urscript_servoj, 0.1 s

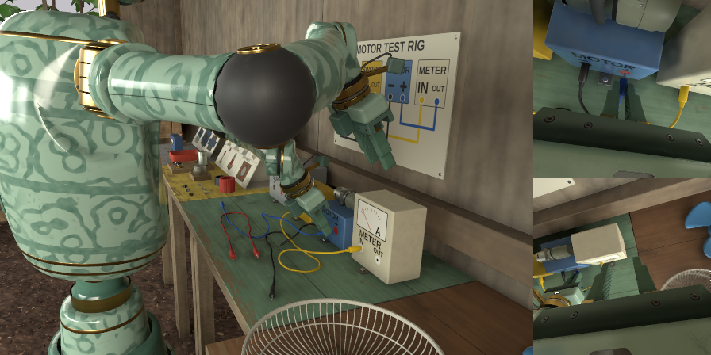R joints 90 73 -72 128 100 -98 -95, 478 -319 255, 52 0 -86, -2 -100 -1, 34. L joints 74 -9 -95 78 67 -102 -56, 490 -119 48, 54 0 -84, 0 -100 -1, 10. Torso joints 327. Base. Camera 44 -893 406, 35 90 -26, 93 -36 0
servoj([1.5660, 1.2769, -1.2486, 2.2297, 1.7431, -1.7153, -1.6535]) # right
rq_move(176) # right
servoj([1.2952, -0.1540, -1.6618, 1.3557, 1.1623, -1.7766, -0.9858]) # left
rq_move(231) # left
set_torso([0.327])
set_base([0.000, 0.000, 0.0000])

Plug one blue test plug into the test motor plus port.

servoj([1.5656, 1.2765, -1.2486, 2.2286, 1.7429, -1.7148, -1.6543]) # right
servoj([1.2981, -0.1549, -1.6595, 1.3420, 1.1564, -1.7648, -0.9996]) # left
rq_move(255) # left
